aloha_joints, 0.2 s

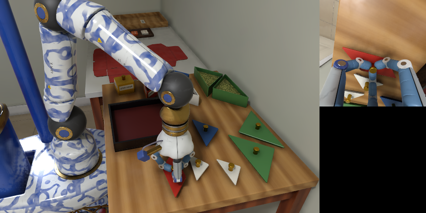R joints 7 5 -34 117 3 59 -124, 336 -227 873, 0 0 -100, 14 99 0, 8, tips 0 -12 131, 11 7 132, -9 5 132. Torso joints 364. Base. Camera 208 -649 1384, 18 81 -56, 97 -23 -2
[0.118, 0.081, -0.598, 2.035, 0.052, 1.037, -2.170, 0.05, 0.000, -0.012, 0.131, 0.011, 0.007, 0.132, -0.009, 0.005, 0.132, 0.364, 0.000, 0.000, 0.000]

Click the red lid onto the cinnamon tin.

[0.070, -0.002, -0.563, 2.018, -0.003, 1.123, -2.061, 0.04, 0.000, 0.004, 0.118, -0.013, -0.007, 0.109, 0.013, -0.007, 0.109, 0.364, 0.000, 0.000, 0.000]
